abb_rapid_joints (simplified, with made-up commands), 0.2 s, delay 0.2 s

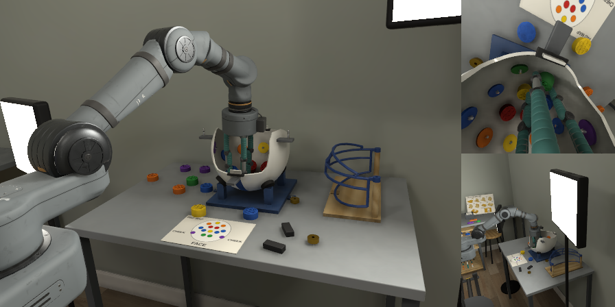R joints 5 12 51 64 -13 72 75, 692 -127 82, 9 9 -99, -90 44 -4, 47. Torso joints 672. Base. Camera -196 -488 437, 88 38 -29, 38 -92 -7
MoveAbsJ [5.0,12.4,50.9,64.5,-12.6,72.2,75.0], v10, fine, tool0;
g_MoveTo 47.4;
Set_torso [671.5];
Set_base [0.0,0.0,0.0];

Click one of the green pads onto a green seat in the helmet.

MoveAbsJ [4.2,12.7,52.0,66.6,-12.0,70.7,75.8], v80, fine, tool0;
g_MoveTo 37.6;
Set_base [0.0,-0.1,0.0];
